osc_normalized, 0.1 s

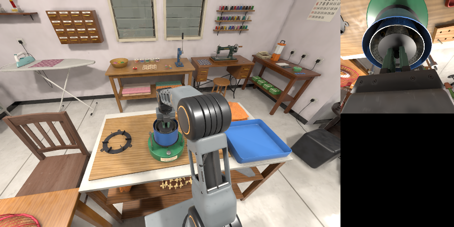R 526 2 226, -1 1 -100, -14 -99 0, 13. Base. Camera 21 140 744, 73 -24 -64, -31 -95 0

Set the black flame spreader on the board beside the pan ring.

[0.000, 0.000, 0.048, 0.000, 0.000, 0.000, 0.77, 0.000, 0.000, 0.000]
